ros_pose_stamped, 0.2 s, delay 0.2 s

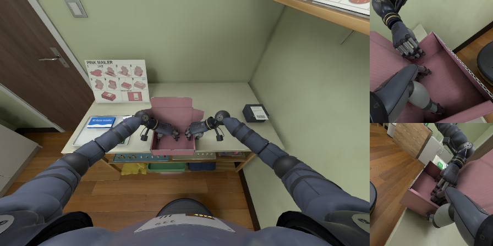R 498 -49 821, 0 15 -99, 3 99 15, 16, tips 15 35 123, 21 66 125, 4 67 126, -12 68 121, -28 65 109. L 510 102 795, 1 -1 -100, -4 100 -1, 96, tips 15 8 124, 21 -101 126, 4 -106 124, -13 -102 121, -28 -100 105. Base. Head 0 52. Camera 123 0 1450, 62 0 -79, 0 -100 0
right_pose: {position: {x: 0.4983, y: -0.0488, z: 0.8206}, orientation: {x: 0.013, y: 0.997, z: 0.075, w: 0.001}}
right_gripper: {position: 0.0164}
right_thumb: {thumb_x: 0.0151, thumb_y: 0.0347, thumb_z: 0.1229}
right_index: {index_x: 0.0205, index_y: 0.0656, index_z: 0.1255}
right_middle: {middle_x: 0.0040, middle_y: 0.0666, middle_z: 0.1258}
right_ring: {ring_x: -0.0120, ring_y: 0.0677, ring_z: 0.1209}
right_little: {little_x: -0.0278, little_y: 0.0647, little_z: 0.1093}
left_pose: {position: {x: 0.5098, y: 0.1025, z: 0.7950}, orientation: {x: -0.020, y: 1.000, z: -0.006, w: 0.007}}
left_gripper: {position: 0.0960}
left_thumb: {thumb_x: 0.0149, thumb_y: 0.0079, thumb_z: 0.1238}
left_index: {index_x: 0.0208, index_y: -0.1008, index_z: 0.1255}
left_middle: {middle_x: 0.0038, middle_y: -0.1055, middle_z: 0.1239}
left_ring: {ring_x: -0.0128, ring_y: -0.1024, ring_z: 0.1213}
left_little: {little_x: -0.0278, little_y: -0.0998, little_z: 0.1047}
base: {forward: 0.0000, left: 0.0000, turn_left: 0.000}
head: {pan: -0.001, tilt: 0.907}

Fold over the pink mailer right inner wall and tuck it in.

right_pose: {position: {x: 0.5007, y: -0.0496, z: 0.8153}, orientation: {x: 0.015, y: 1.000, z: 0.009, w: -0.001}}
right_gripper: {position: 0.0016}
right_thumb: {thumb_x: 0.0174, thumb_y: 0.0553, thumb_z: 0.1146}
right_index: {index_x: 0.0208, index_y: 0.0512, index_z: 0.1202}
right_middle: {middle_x: 0.0040, middle_y: 0.0554, middle_z: 0.1218}
right_ring: {ring_x: -0.0120, ring_y: 0.0662, ring_z: 0.1208}
right_little: {little_x: -0.0269, little_y: 0.0627, little_z: 0.1093}
left_pose: {position: {x: 0.5077, y: 0.1048, z: 0.7849}, orientation: {x: -0.019, y: 1.000, z: 0.003, w: 0.002}}
left_gripper: {position: 0.0936}
left_thumb: {thumb_x: 0.0149, thumb_y: 0.0063, thumb_z: 0.1245}
left_index: {index_x: 0.0208, index_y: -0.1011, index_z: 0.1255}
left_middle: {middle_x: 0.0037, middle_y: -0.1031, middle_z: 0.1251}
left_ring: {ring_x: -0.0128, ring_y: -0.1026, ring_z: 0.1212}
left_little: {little_x: -0.0281, little_y: -0.1009, little_z: 0.1035}
base: {forward: -0.0001, left: 0.0000, turn_left: 0.000}
head: {pan: -0.003, tilt: 0.907}
